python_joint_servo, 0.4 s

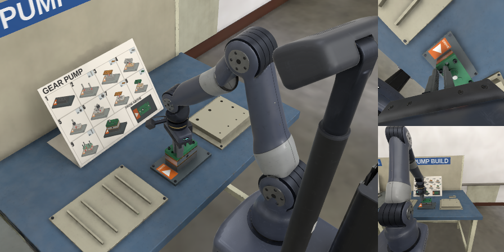R joints -2 30 103 -1 48 112, 438 13 96, -1 -1 -100, 94 -34 -1, 14. Torso joints 535. Base. Camera -222 700 1081, 49 -55 -67, -74 -68 2
arm.servo_j([-0.039, 0.520, 1.801, -0.012, 0.830, 1.963])
arm.gripper.move(0.014)
torso.move(0.535)
base.move(0.000, 0.000, 0.000)

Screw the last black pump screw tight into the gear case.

arm.servo_j([-0.035, 0.520, 1.803, -0.006, 0.823, 1.050])
